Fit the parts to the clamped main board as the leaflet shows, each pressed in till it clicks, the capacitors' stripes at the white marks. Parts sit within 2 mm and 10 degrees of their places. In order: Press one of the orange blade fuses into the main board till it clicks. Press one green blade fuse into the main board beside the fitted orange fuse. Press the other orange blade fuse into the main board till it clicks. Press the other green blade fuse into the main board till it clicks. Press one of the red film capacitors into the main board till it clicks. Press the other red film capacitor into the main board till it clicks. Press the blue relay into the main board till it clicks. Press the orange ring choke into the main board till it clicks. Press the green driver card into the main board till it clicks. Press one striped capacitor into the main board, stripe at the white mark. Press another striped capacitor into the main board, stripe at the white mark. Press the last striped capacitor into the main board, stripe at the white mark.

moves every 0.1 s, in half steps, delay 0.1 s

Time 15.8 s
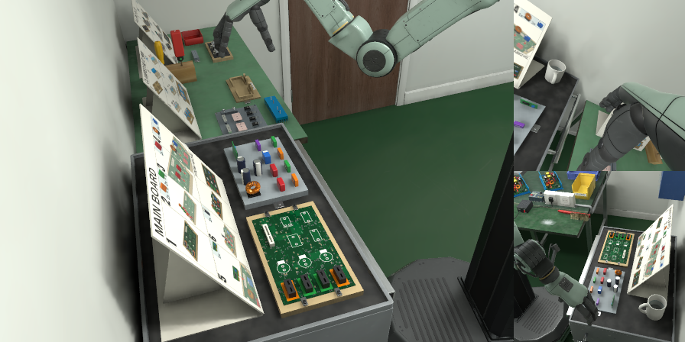C538 R482621545500600500400500497115t519487648i527625649m505626650r484626645e568622521

hold
Rm500498500
Ri497500500m500477498r500488501
Ri495500500m501448482r500451492
Ri493500499m502436455r502430465
Rm502454450r503441438
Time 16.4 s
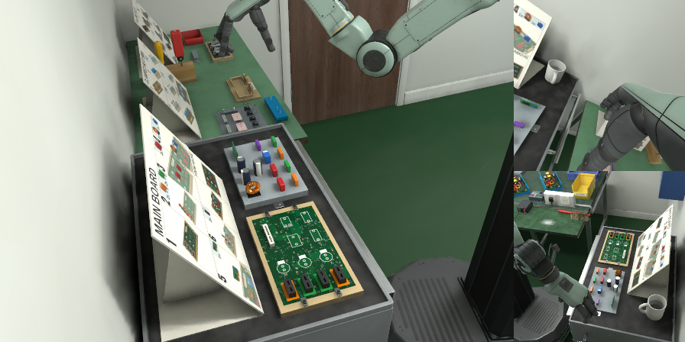C538 R482621545500600500400500497091t519487648i522623649m506572629r483575635e568622521

Rm502481465r503473445
Rr501495471
Rm500499492r500500491
Ri500501500r500500498
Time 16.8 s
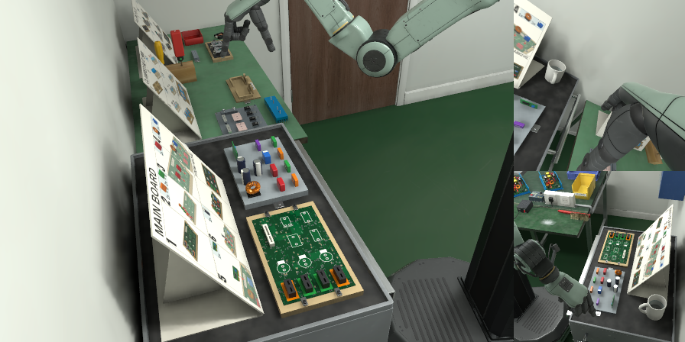C538 R482621545500600500400500497081t520487647i520621650m508553594r486548581e568622521

R505500492499500506500t500503501i500497500m500500496
R510500481501502514500t500507501i500494500
R517504465500504522500t500510501i500491500
R525508448498508526500t500511500i500490500
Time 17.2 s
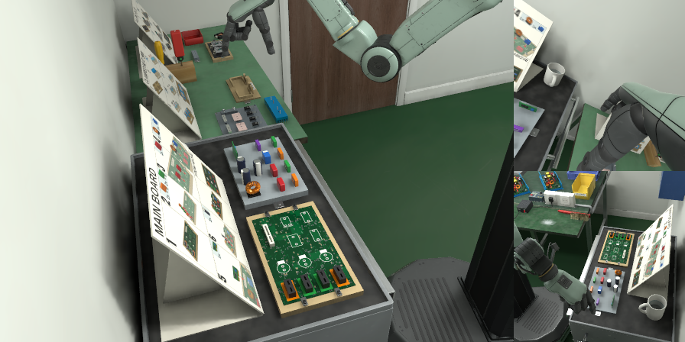C538 R484622541490599500401490498070t520494649i520614650m508553590r486548580e574628517

R528514438494512526500t500510500i500490500
R528518434490516523500t500510500i500490500
R528522432486520519500t500510500i500490500
R528524432483522515500t500511500i500489500
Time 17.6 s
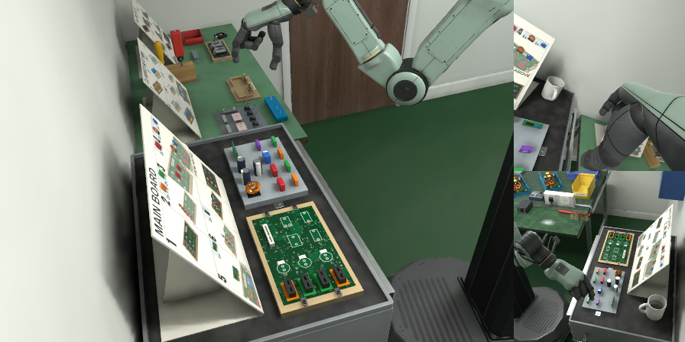C538 R489625526472596496405473512051t520507649i520601650m508553590r486548580e590640506

R526526436481522510500t500511500i500489500
R524528438479522508500t500510500i500489500
R523528440479522506500t500510500i500489500
R523528442480522504500t500510500i500495500
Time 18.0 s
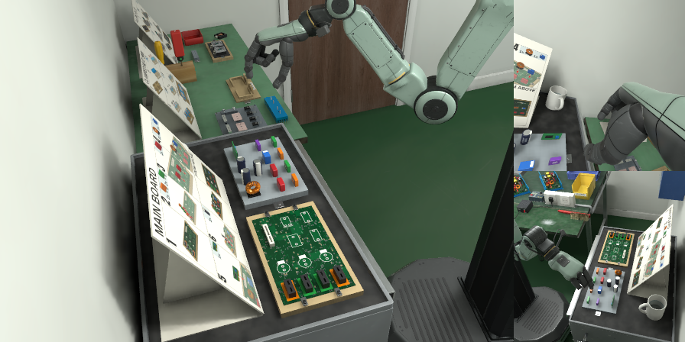C538 R494631512464592487411470533031t520520649i520587650m508553590r486548580e604646496

R521528446480524504500t500510500i500496500
R521528446480524504500t500506499i501491498m500500499r500500499
R521528446480524502500t500499500i500498500m500500501r500501500
R521530448480524500500t499500500m500500501r500501500
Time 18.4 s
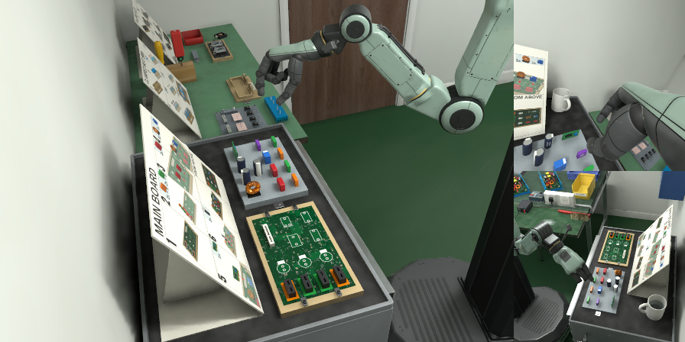C538 R499637499458589480420474554019t520528648i521580649m508552589r486548579e615649490

R521528450482524502500t500505499i500497499m500500499
R519530449482524502500t501517496i502485496m500500496r500500497
R519530449482526500500t500501500i499500500m499500500r500499500
R519530449484526501500i499507502m500500502
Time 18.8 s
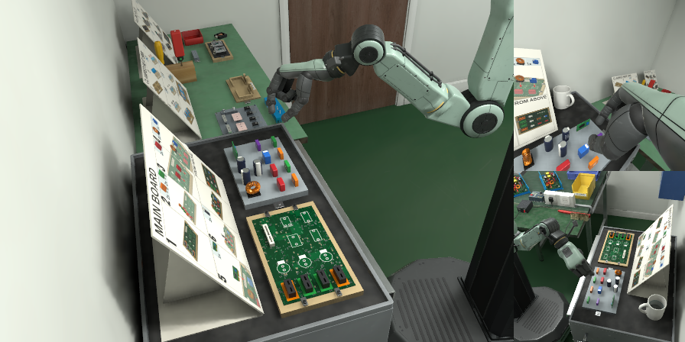C538 R502642489453585477431481569006t520537646i522573647m508552587r486549578e623650487

R519532449486526501500
R518534451486528499500
R518534451486528499500
R518534451486528499500
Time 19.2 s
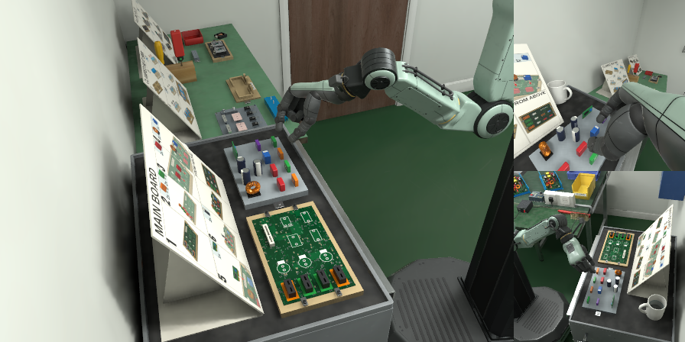C538 R507650477447582479450490586018t519530648i520582650m508552590r486548580e627651486

R519536449488528499500
R516538451490528499500
R514538457492526499500
R511538465494522497500
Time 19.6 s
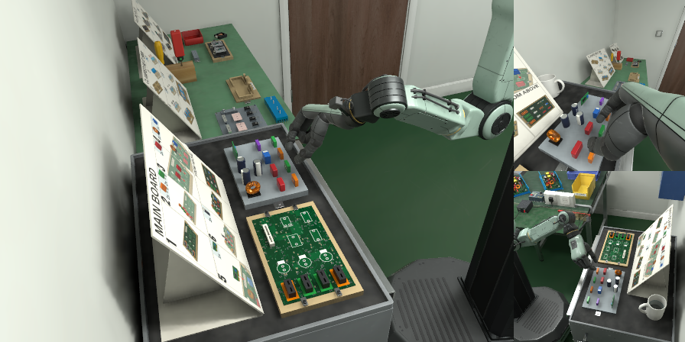C538 R511659466443581485470497595018t519530648i520582650m508552590r486548580e625650484

R508530479496514498500
R503520490
R500512496
hold
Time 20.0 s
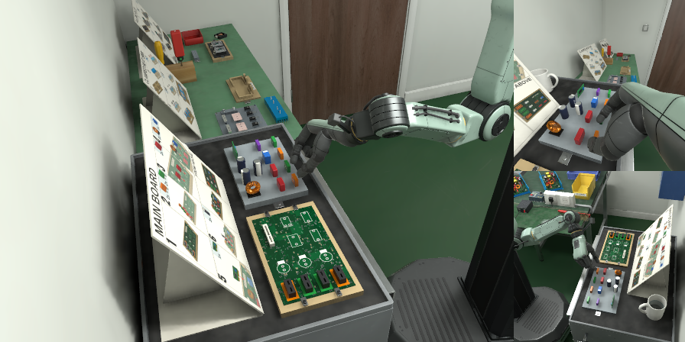C538 R512664463442581487476498597018t519530648i520582650m508552590r486548580e624650483

R500502500
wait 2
R500502500
R496520502
R492538501
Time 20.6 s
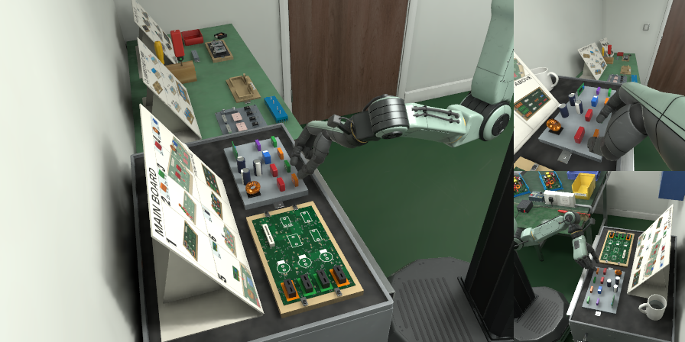C538 R511665463443581487476498597018t519530648i520582650m508552590r486548580e625650483

R492540501
R496532502
R500518500
hold
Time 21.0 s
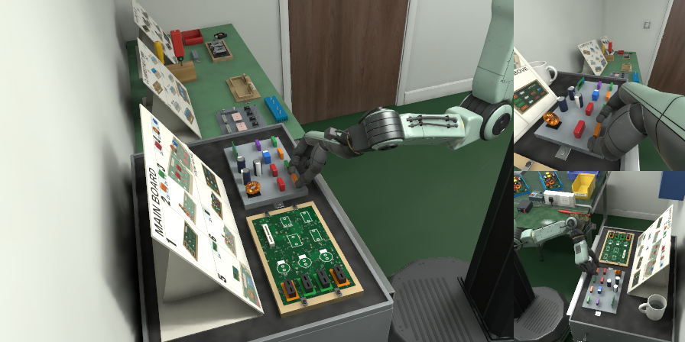C538 R510673464443581487476498597018t519530648i520582650m508552590r486548580e626650484

hold
Rt500502500i500498500
Rt500505500i500495500
Ri500494500
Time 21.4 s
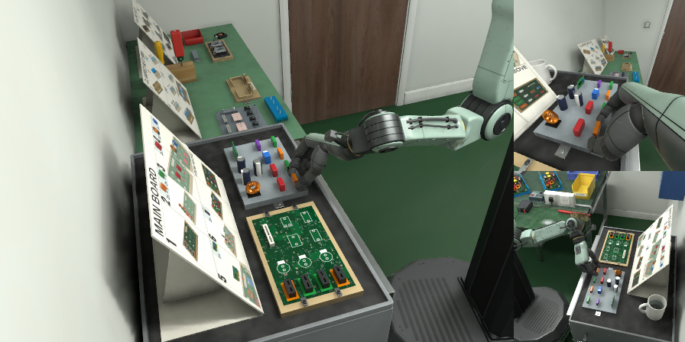C538 R510673463443581487476498597016t519532648i520581650m508552590r486548580e626650484

Rt500504500i500494500
Rt500501500i500497499
Rt501507498i501492497m500500498r500501498
Rt501513497i502486496m500499496r500500496
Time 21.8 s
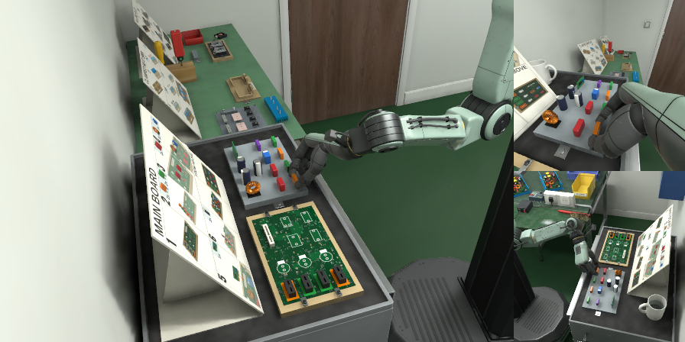C538 R510673464443581487476498597013t519533649i520578650m508553590r486548579e626650484

Rt501515496i502485496
R500498500m500500496r500500497
R500486500t502515496m500500496r500500497
R498472496m500500496r500500497
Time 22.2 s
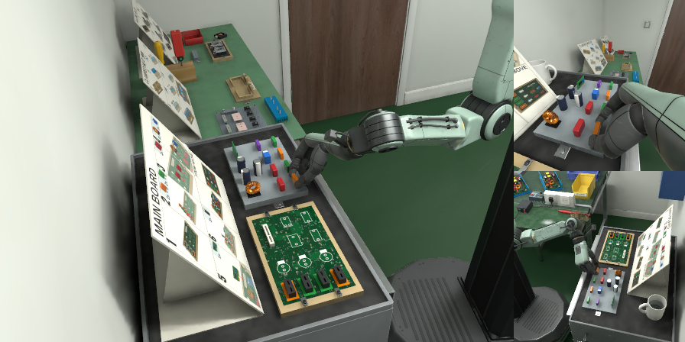C538 R510671464443581487476498597011t519534648i521577650m508552584r486548575e626650484

R497462470500502500500m500500496r500501497
R493460439m500500496r500501497
R492468415
R489478403m500500496r500501497
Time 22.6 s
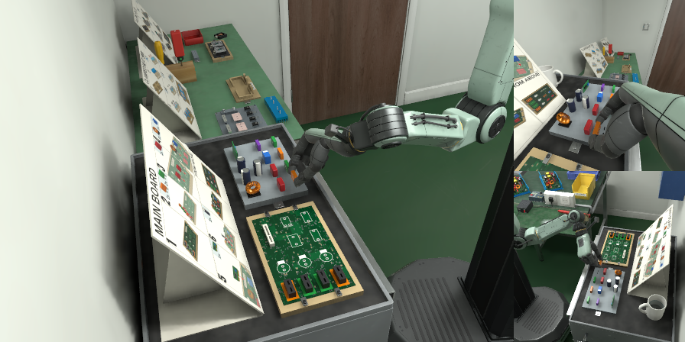C538 R509663452442581488477498597011t519535648i521577650m508552579r486549571e618649478

R489484401
R491486401
R491490401m500502499r500502498
R491492401
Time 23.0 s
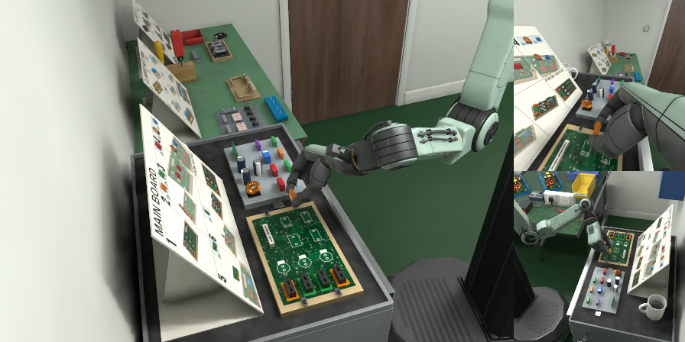C538 R507661429442581488477498597011t519535648i521577650m508553576r486551568e608645464

R491494401
R491496401
R489498401
R491502401498500498500
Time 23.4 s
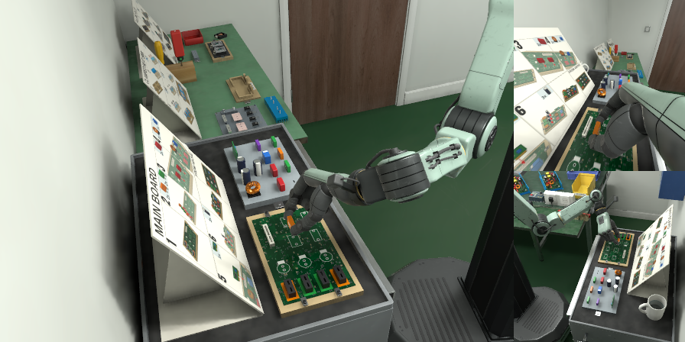C538 R504660407442581488477498597012t519535648i521577650m508554576r486552567e601638449

R490506405
R492508411
R494512427
R497516446
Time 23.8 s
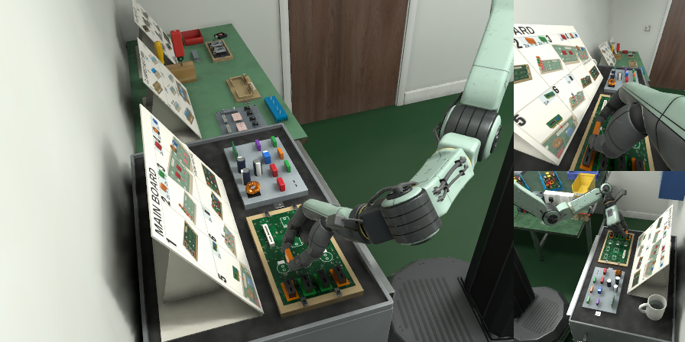C538 R503662387443581488478498597012t519535648i521577650m508554576r486552567e595628435

R497518472
R499516490
R500510498
hold
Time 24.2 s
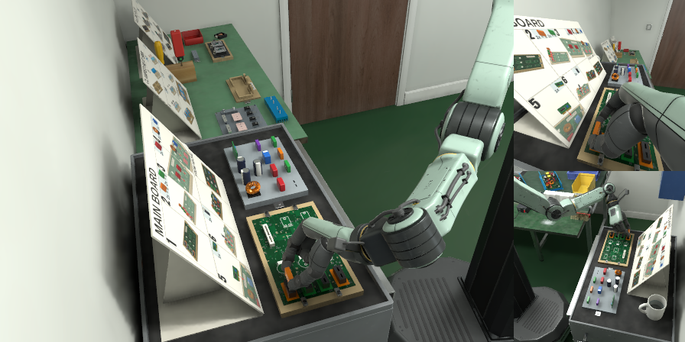C538 R502665383443581488477499597012t519535648i521577650m508554576r486552567e594626432

hold
hold
R498502502498500502500
hold
R500504502498500500500
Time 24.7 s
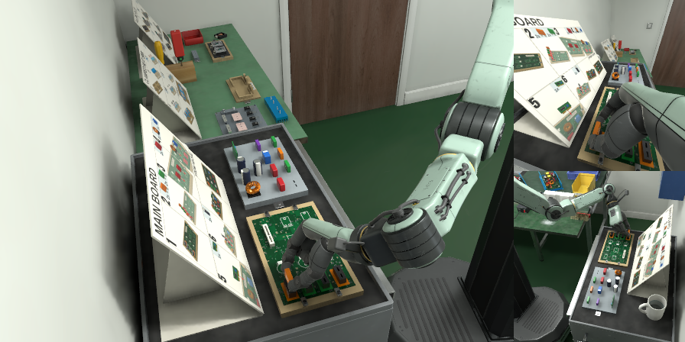C538 R502666384442581487477499597012t519535648i521577650m508554576r486552567e594626433

R500504500
R500506500
R500508500
hold
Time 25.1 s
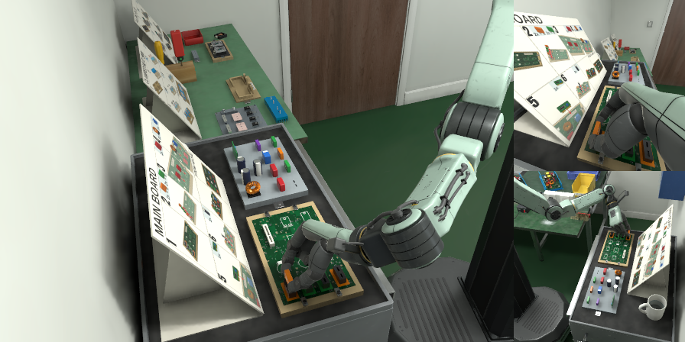C538 R502667383443581486477500597012t519535648i521577650m508554576r486552567e594626433

R502504500
R500504500
hold
hold
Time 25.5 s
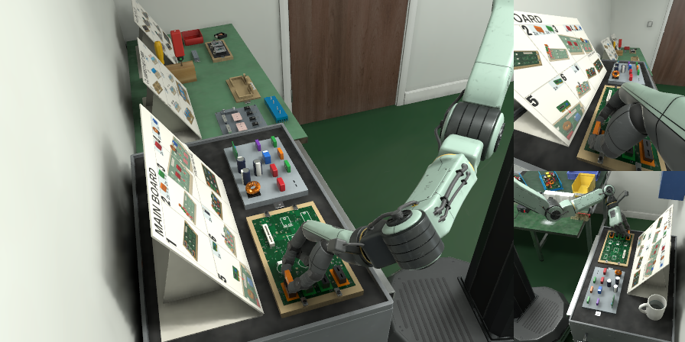C538 R502667383442581486477500597012t520535648i521577650m508554576r486552567e594626433

hold
R500506502t502521493i503479493
R500510502t503524492i504476492
R502512500
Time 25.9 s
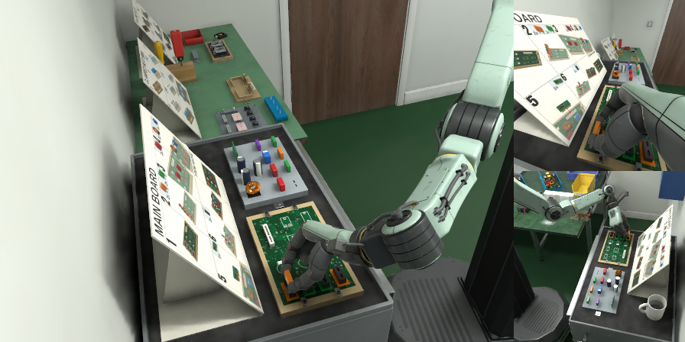C538 R502668384442581486477500597011t520535648i521577650m508554576r486552567e594626433

R502514500i504475491
R500514500
R500516500
R500518500
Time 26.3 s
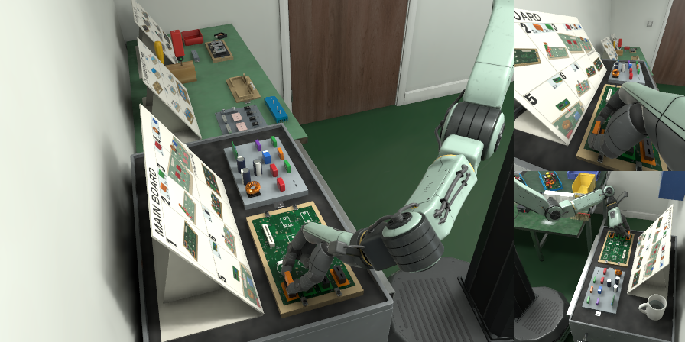C538 R502669384442580486477500597011t521536648i521577650m508554576r486552567e594626433

R500522500
R500522500
R500522500
R500518500t500524493
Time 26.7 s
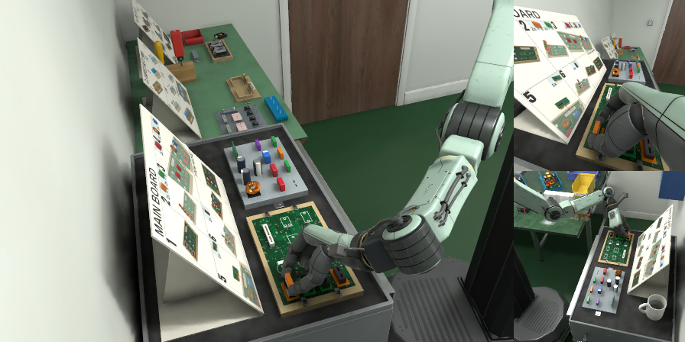C538 R502670383442580486477500597011t521535648i521577650m508554576r486552567e594626433

R500520502
hold
hold
R500510500
R498502500t500518495i503482495
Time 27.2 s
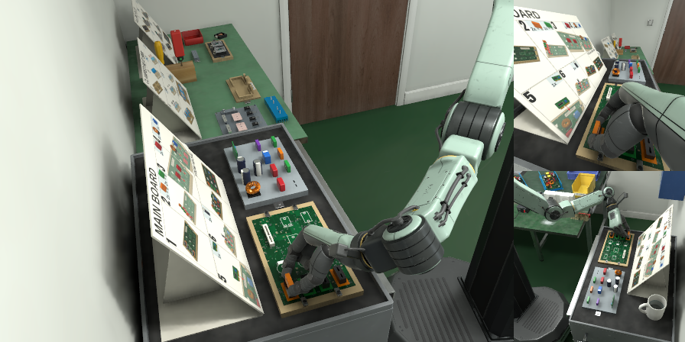C538 R502670384442580486477500597011t521535648i521576650m508554576r486552567e594627433

R498500500t500506499i501494499
Rt501500500i500500499
Rt501499500i500500499
Ri500500499
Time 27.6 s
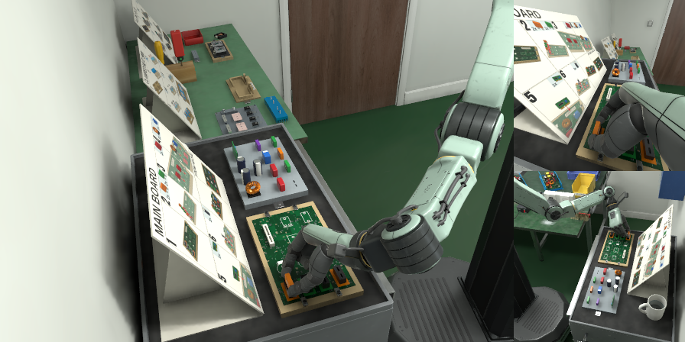C538 R502670383443581486477500597014t520534649i521578650m508554576r486552567e594626433

Rt500499500i500501500
Rt500499499
R500498500t500499500i499501501
R500494500
R500482500
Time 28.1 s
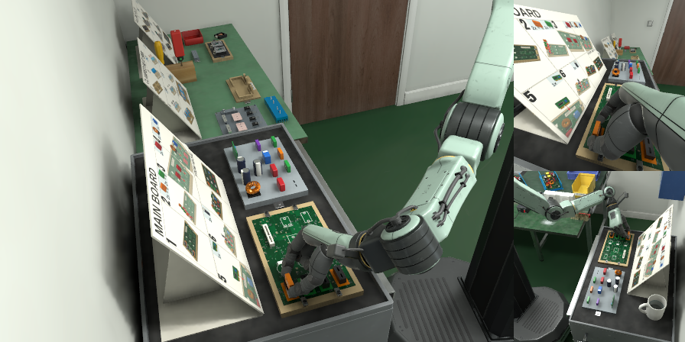C538 R502670383443581487477500597016t520532648i520580650m508554576r486552567e594626433

R499470506t500499500i500501499m500500502r500498505
R501464532t500498500i500502499m500498508r500496508
R504466565i500502500m500499506r500497509
R504476589m500499508r500499507
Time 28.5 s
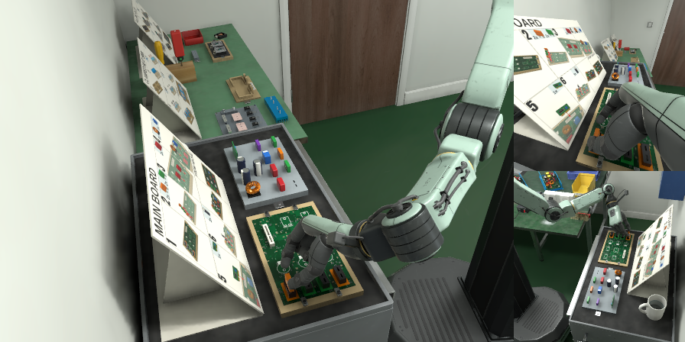C538 R502663388443581486477500597018t520530648i520582649m508553581r486549573e596631438

R503486603m499500506
R503494605502500502500m499500506r500500503
R503496605t499500500m500500503
R505498605m500500502
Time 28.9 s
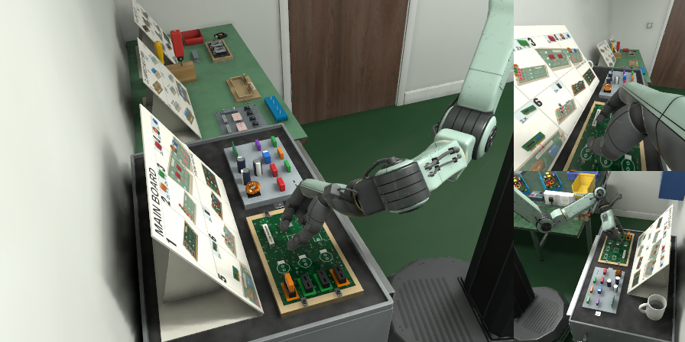C538 R503660410443581486476500597019t520530648i520583650m508552588r486548579e602640454

R505500603
R505502603
R503502603
R503504603
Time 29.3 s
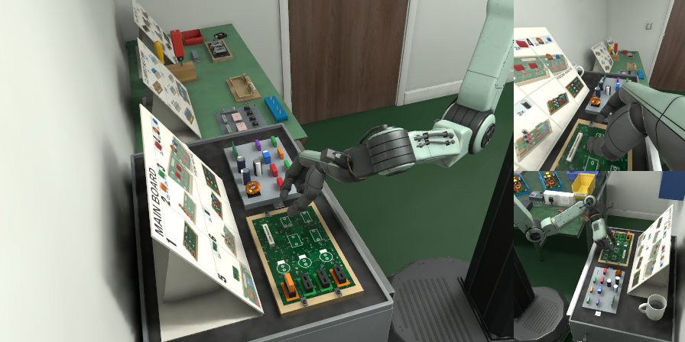C538 R504660433443581486476500597019t519530648i520583650m508552589r486548580e609646468

R505506603502500500500
R505508603
R505510601
R505512597502502500500
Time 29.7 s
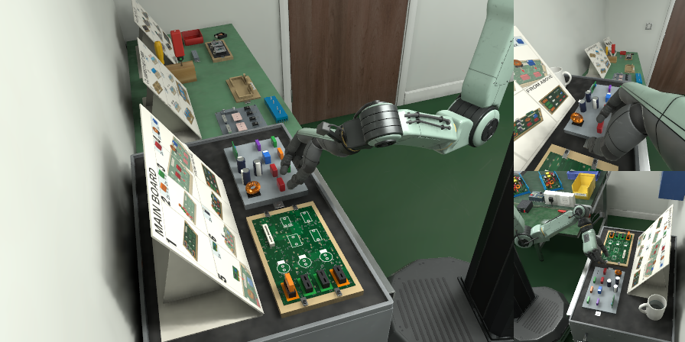C538 R505661456443581486476500597019t519530648i520583650m508552589r486548580e618649479

R504514591
R501518574
R503520556
R503518534
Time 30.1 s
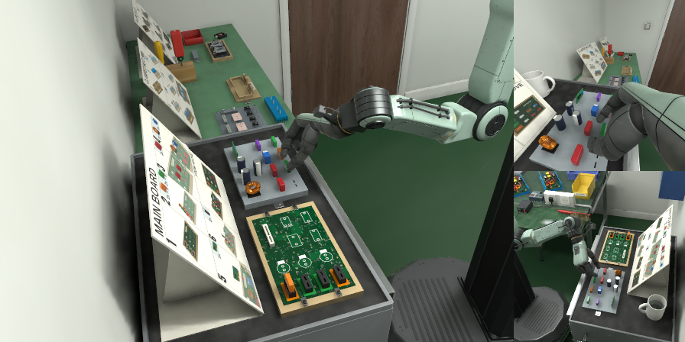C538 R506665475443581486476500597019t519530648i520583650m508552589r486548580e625650485

R501514514
R500510504
hold
R500502500
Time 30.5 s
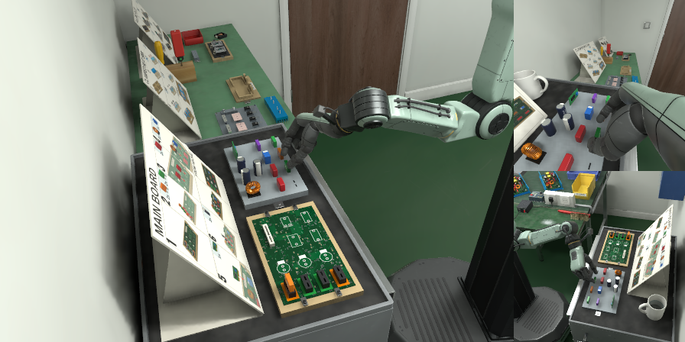C538 R506667478443581487476499597019t519530648i520583650m508552589r486548580e626651485

hold
hold
hold
R500512500
R500524500
